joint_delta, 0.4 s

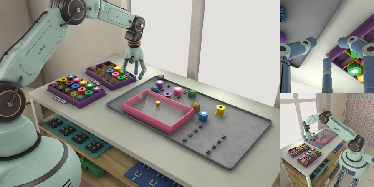R joints 88 52 66 10 62 -96, 1 -640 67, 1 0 -100, 100 5 1, 44, tips 0 -30 147, 25 15 147, -26 15 147. Torso joints 266. Base. Camera -872 301 737, 57 -64 -52, -75 -66 -2

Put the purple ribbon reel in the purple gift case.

R576516491502503588500t500500500i500500500m500500500 B500500500
